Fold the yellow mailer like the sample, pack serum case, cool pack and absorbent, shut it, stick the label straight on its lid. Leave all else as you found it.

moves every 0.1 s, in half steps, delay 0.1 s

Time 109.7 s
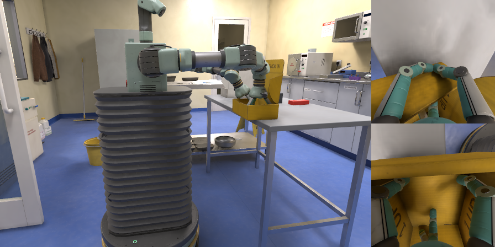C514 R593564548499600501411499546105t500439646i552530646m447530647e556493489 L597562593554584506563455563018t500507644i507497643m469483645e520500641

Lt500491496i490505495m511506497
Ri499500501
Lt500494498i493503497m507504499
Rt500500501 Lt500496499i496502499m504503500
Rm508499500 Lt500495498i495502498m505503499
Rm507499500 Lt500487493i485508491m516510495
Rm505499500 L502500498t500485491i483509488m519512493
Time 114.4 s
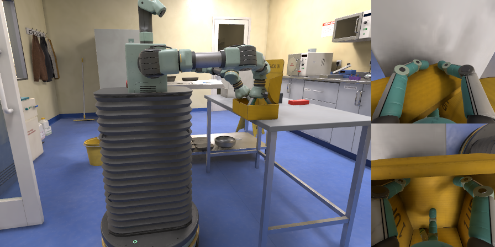C514 R593564548498600500411498545098t500441646i546526646m449529646e556494489 L597563592554584506563455563023t500519647i517491647m481489647e521500641

Rt500501501 L500486502
Rt500500501m500501501 L500482500t500494497i492504496m512507495
Ri505503500 L500482500t500486492i482510488m523514487
L500480500t500479487i474514480m532519478
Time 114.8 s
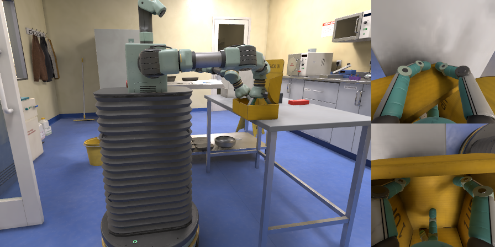C514 R593564548498600500411498545099t500440646i547526647m449529646e556493489 L597562592554584506563455563017t500513646i512494646m480488648e520499641

L500478500i477511483m532520477
L500478498t500484490i479510485m526518481
Li480510485
Ri501501500 Lt500485491m524518482
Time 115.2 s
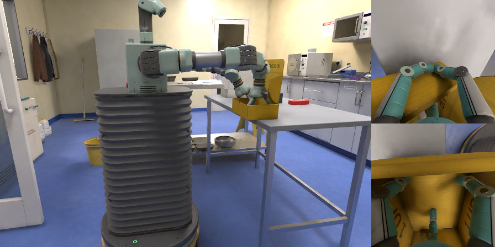C514 R593564548499600501411498545101t500441647i551529647m450529646e556493488 L597560593554584506563455564003t500507643i506498642m488490645e520498641

Lt500486491i481509486m523517482
Lt500487492i482508488m522516484
L498486498t500488493i483508489m521516485
Li484507489m520515485
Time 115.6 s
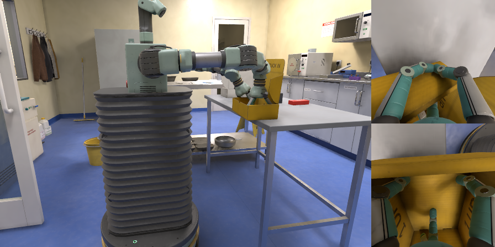C514 R593564548499600502411498545102t500440647i551529647m450529646e556493488 L598559593554584506563455564003t500507643i506498642m488490646e520498641

Lt500489493m520515486
Lt500490494i485507490m519515487
Lt500491494i486506491m518514488
Li487506491m517514488
L498488498t500492495i488505492m516513488
Lm516513489
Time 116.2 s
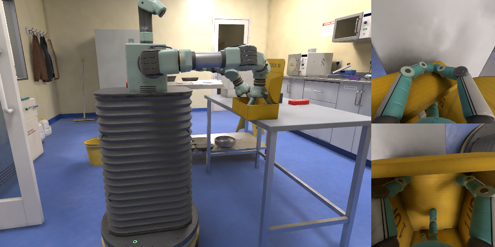C514 R593564548498600503411497545102t500440647i551529647m450529646e557494487 L597559592554584506563455563004t500507644i506498643m488490646e520497641

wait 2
Lm515513489
Li489505493
hold
L498498500t500494497i491504495m512510493
L498502500t500498499i497501498m504504498
L498508500t500501500i501500500m499500500
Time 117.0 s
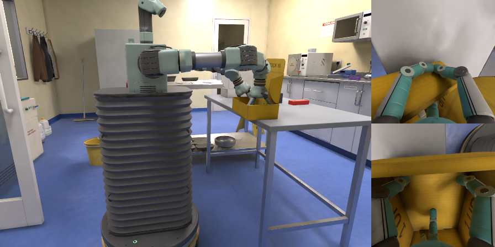C514 R593564548498600503411497545102t500440647i551530647m450529646e557494487 L597558592554584506563455563004t500508644i507498643m488490646e520497641

L498514500t500502500i502499500m498499500
L498520498t500503500i502498500m497499500
L498526498
L498530498m499499499
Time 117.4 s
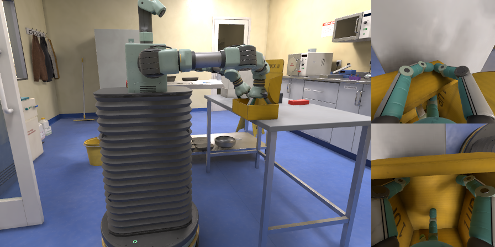C514 R593564548499600500411499545103t500440647i551529647m449529646e556494489 L597559593555583506562454563010t500510644i509497643m485488647e520498641

L498528498502500498500i501499500m500500499
L498526498501500494500m502501500
L498520498502500488500m502501500
L498518498502500484500
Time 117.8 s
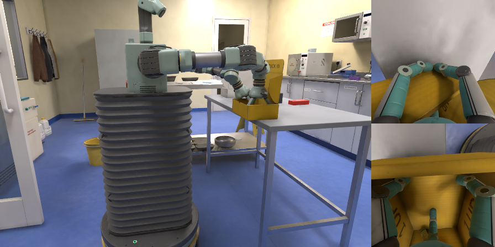C514 R593564548499600500411499545103t500440647i551529647m449529646e556493489 L597564593555583506562454563012t500512644i510496643m484488646e520501641

L498520498502500484500t500500499
L496522501502500486500
L496526501502500486500t500499499i499499500
L496528503502502484500i498499500
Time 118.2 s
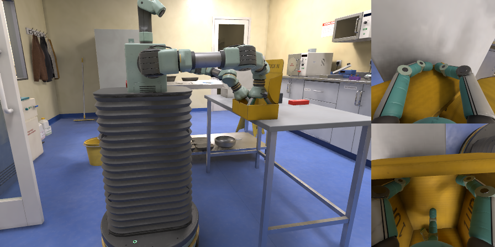C514 R592564548499600500411499545103t500440647i551529647m449529646e556494489 L598564592561579507558449563012t500513644i511497643m486489646e520503642

hold
L496528503m499499501
Lt500498499i497498499
hold
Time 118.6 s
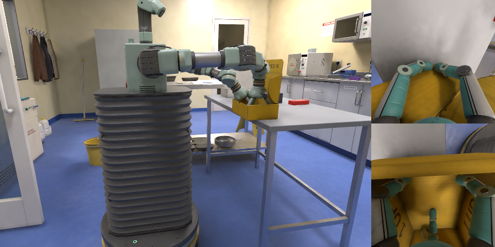C514 R592564548499600500411499545103t500440647i551529647m449529646e556494489 L598564592562578508557448564012t500513644i511497644m486489646e520503642

Li497498499
Lt500497499
Li496498499
Lm499498501
Lt500502499i501494500m496497500
L497520505501502494500t500515501i512487502m486492501e495514505
L499512504500502502500t500527501i523480502m475487500
L499506504499502508500t500535501i534473501m467483498
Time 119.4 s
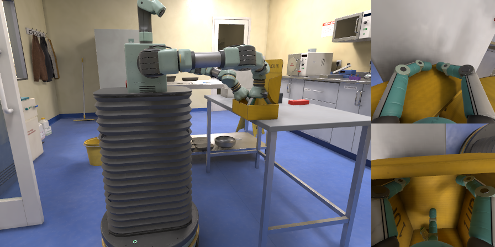C514 R592564548499600500411499545103t500440647i551529647m449529646e556494489 L598564592562578508558449564024t500521645i514495643m479486647e520503642

L499500504498502512500t500531501i546466499m472486498
L497498505498500512500t500523501i554462496m481491500
L494498503498500514500i553463494m492496501
L492496503498500514500i550465491
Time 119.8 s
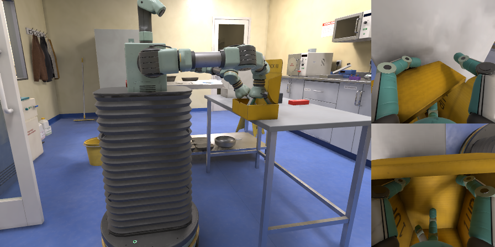C514 R592564548499600500411499545103t500440647i551530647m449529646e556493489 L598561592557582507561452563089t500557646i535480642m448470646e520500641

L494490503498500516500i545468490
L495474505497498521500i541470489
L493456505496498529500i533475490
L482436503495500537500i522482492
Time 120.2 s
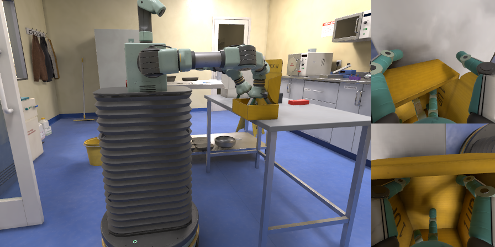C514 R593564548499600500411499545103t500440647i551530647m449529646e556493489 L598557592549587506565459563118t500560647i569458640m447469647e522496640

L472414500494504539500i496502503
L456408504494506543500i478517509
L449414522494504543500i474520510
L445434555495500537500i480516507
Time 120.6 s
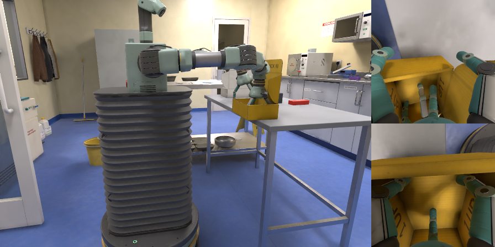C514 R593564548499600500411499545103t500440647i551530647m449529646e556493489 L593546593530595504573475563118t500560647i568458642m447469647e522487637

L448456586494494531500
L448472613496492525500i495504501
L453482618495490521500
L464488588
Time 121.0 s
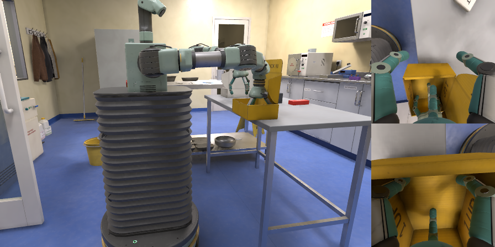C514 R593564548499600500411499545103t500440647i551530647m449529646e556493489 L584539606514599501575489566106t500560647i553469647m447469647e518480642

L479492552499494508500
L490496518501498504500
hold
hold
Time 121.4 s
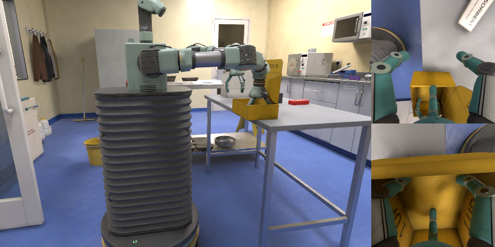C514 R593564548499600500411499545103t500440647i551529647m449529646e556493489 L581538615509600501573493568105t500560647i553470647m447469647e513479647

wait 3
L502500498
hold
hold
L500500498
hold
hold
L525500533499496496500
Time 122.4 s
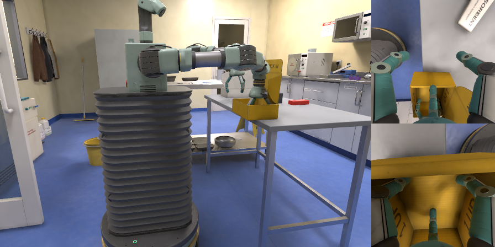C514 R593564548499600500411499545103t500440647i551529647m449529646e556493489 L581539615509600501573493568105t500560647i553470647m447469647e513479647

L554500565501494492500
L587502580500490486500
L606504573501492482500
L619506553501492480500
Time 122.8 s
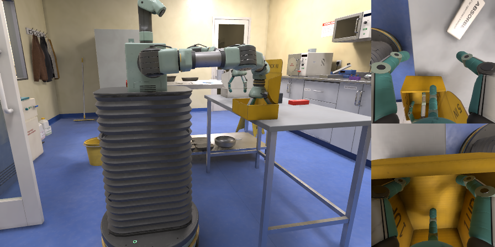C514 R593564548499600500411499545103t500440647i551529647m449529646e556493489 L589539623513599501571490570105t500560647i553470647m447469647e514480646

L622506531503492479500
L604506493
L572508455503496490500
L519506439501496494500
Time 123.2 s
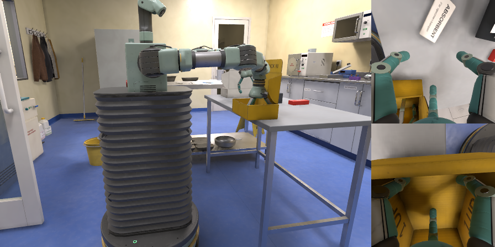C514 R593564548499600500411499545103t500440647i551529647m449529646e556493489 L607540628522598502567484572105t500560647i553470647m447469647e523484636

L469504440500492500500
L428500452497488505500
L409498459496482511500
L406498451494480513500
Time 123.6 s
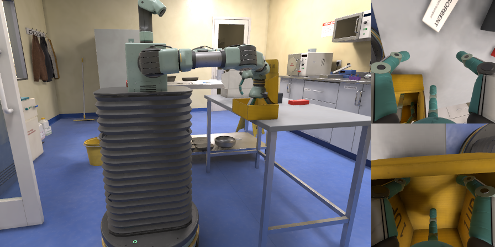C514 R593564548499600500411499545103t500440647i551530647m449530646e556493489 L603541619522598503564484575105t500560647i553470647m447470647e523484635

L414496436494478515500
L431496417494476511500
L453496400495474507500
L482496391494468503500
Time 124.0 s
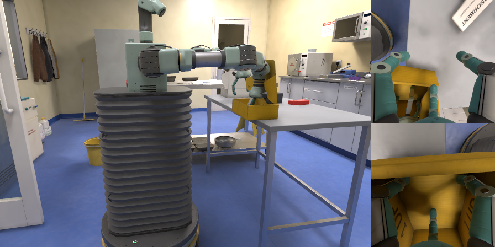C514 R593564548499600500411499545103t500440647i552529647m449530646e556493489 L591541611515599502555490583104t500560647i553470647m448472647e519482641

L510496389494464501500m499497499
L540498401494458501500m499496499
L561500418494456501500
L555500445496466501500m496496499
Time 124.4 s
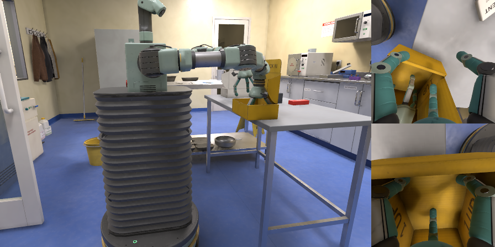C514 R593564548499600500411499545103t500440647i551529647m449529646e556493489 L592541595514599502537493593103t500560647i553470647m451471647e524482634

L530498471m495497499
L482496503500500500500
L441494525501516504500m495498499
L418492532503530506500
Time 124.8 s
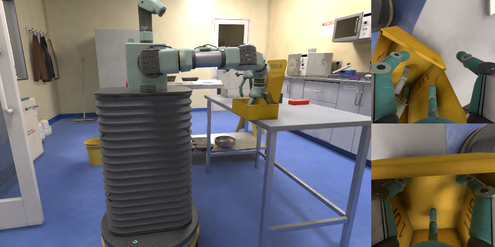C514 R593564548499600500411499545103t500440647i551530647m449530646e556493489 L596541591513599502528495596105t500560647i553470647m448468646e528483626

L413490529503540510500m497500500
L418488518504546512500m498501500
L420484508502550512500
L419478500502552512500m501502500
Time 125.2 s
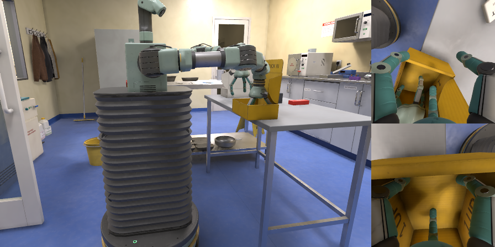C514 R593564548499600500411499545103t500440647i551530647m449530646e556493489 L583540595510600501547495588107t500560647i553470647m445468646e522480636

L419478496502550512500m502501501
L439482497501536510500
hold
L486494498m501501500
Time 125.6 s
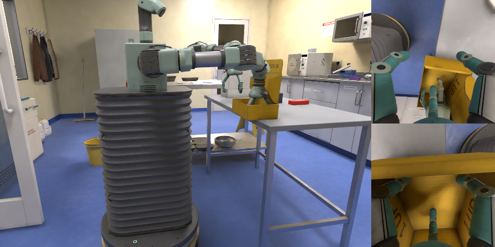C514 R593564548499600500411499545103t500440647i551530647m449529646e556493489 L571537595504600500567497574106t500560647i553470647m447469647e517477642

hold
hold
hold
B501500500
B507500500
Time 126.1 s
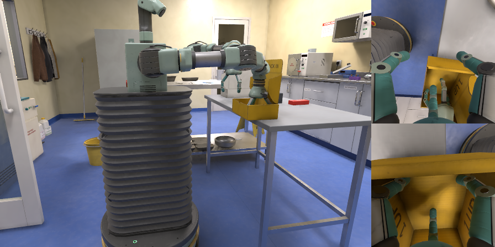C514 R593564548499600500411499545103t500440647i551530647m449530646e556493489 L570536595503600500568498573105t500560647i553470647m447470647e517476642

B519500500
B531500500
B538500500
B536500501
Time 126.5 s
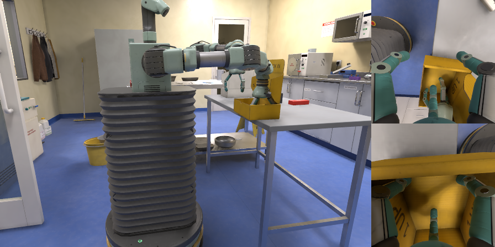C514 R599564549499600500411499545101t500443647i552530647m450532646e563494490 L578536596503600500568497573105t500560647i553470647m447470647e523476643

B528500501
B515500500
hold
hold
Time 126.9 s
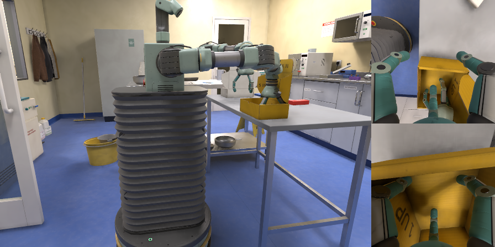C514 R611564552499600500411499545102t500444647i552530646m449532646e574493492 L589537599503600500568498573105t500560647i553470647m447470647e534476645

hold
hold
hold
hold
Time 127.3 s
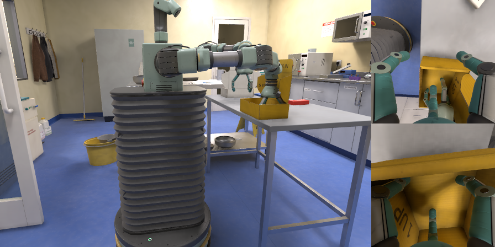C514 R610564552499600500411499545103t500441647i551529647m447529646e574493492 L588536598503600500568498573105t500560647i553470647m447470647e534476645

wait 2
R491488495500496502500
R483474492499492504500
R483442492
R485410494499494504500t500499500i501501500m500501500
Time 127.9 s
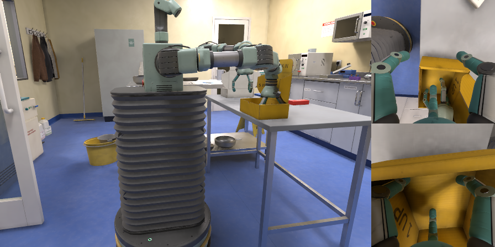C514 R609564551498600500410499543103t500440647i551530647m448530647e574493491 L588537598503600500568498573105t500560647i553470647m447470647e534476645

R483386496
R477378493500498502500
R459384480
R438394463
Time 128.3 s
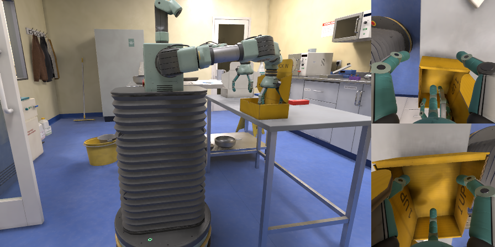C514 R607550551497600499409497541104t500440647i552530647m448530647e573483490 L588536598503600500568498573105t500560647i553470647m447470647e534476646

R417410445
R410422436
R426446448
hold
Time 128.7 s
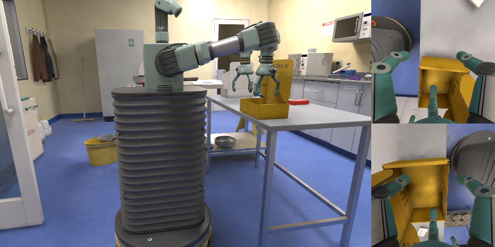C514 R597535544497600500409497541105t500440647i552530647m448530647e571473479 L588536598503600500568498573105t500560647i553470647m447470647e534476646

hold
R493496495
hold
hold
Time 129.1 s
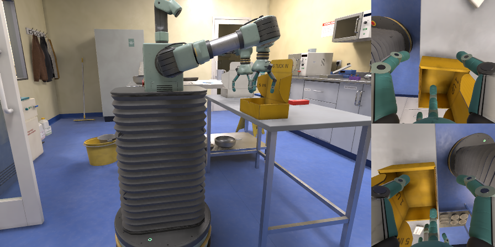C514 R591531541497600500409497541105t500440647i552530647m448530647e570470474 L588536598503600500568498573105t500560647i553470647m447470647e534476645

R479488465 L455486511t500501500m500499500
R460480433 L415474525
R441472404 L378462538
R433468391 L363458542
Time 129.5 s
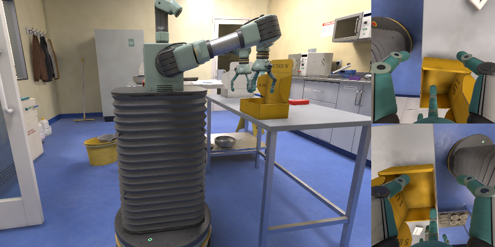C514 R590530537496600499409497541105t500440647i552530647m448530647e569469470 L584535600503600500568498573105t500561647i553470647m448470647e531475648

R431468387 L359458545
R435470386 L359460545
R435470386 L359460545
R435470388 L359458545
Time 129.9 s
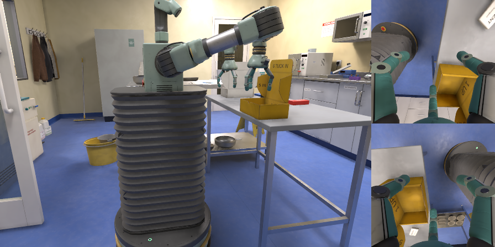C514 R580526521497600500409497541105t500440647i552530647m448530647e564467452 L563529606504600500568497573105t500561647i553470647m448469647e517473661

R433468387 L357460545
R436470392 L357458543
R450478420 L359460543
L359460543
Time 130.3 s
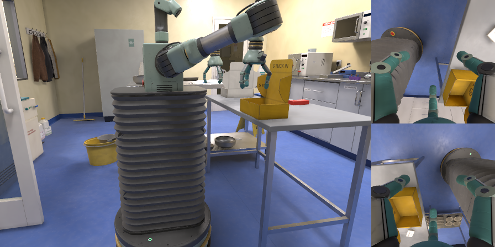C514 R570521503497600500409497541105t500440647i552530647m448530647e554466435 L542523613504600500568497573105t500561647i553470647m448469647e500472671

R487494482 L361460545
L361460547
L361460547
L367460542
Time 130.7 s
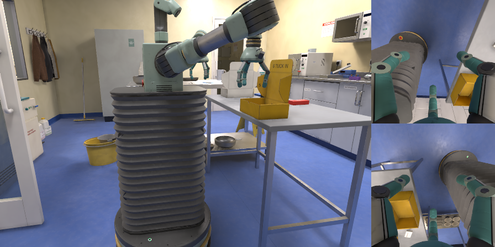C514 R567520498496600500409497541105t500440647i552530647m448530647e551466430 L521517620504600500568497573105t500561647i553470647m448469647e481475677

L399470529
L440482515
hold
hold
